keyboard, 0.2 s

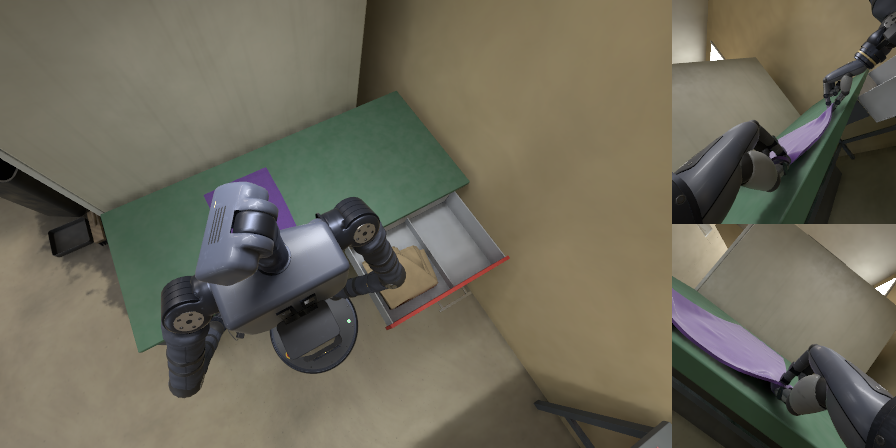R -126 1339 382, -43 71 56, -44 -71 56, 0, tips 15 42 123, 17 51 125, 6 45 63, -10 43 56, -22 42 51. L -352 1339 254, 32 71 63, -32 71 -63, 0, tips 11 -47 120, 17 -54 124, 7 -45 63, -10 -43 56, -22 -42 51. Base. Camera 2183, 1 92 38, 100 -1 0

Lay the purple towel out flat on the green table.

R> a1 q1 j1 L> a1 s1 i1 q1
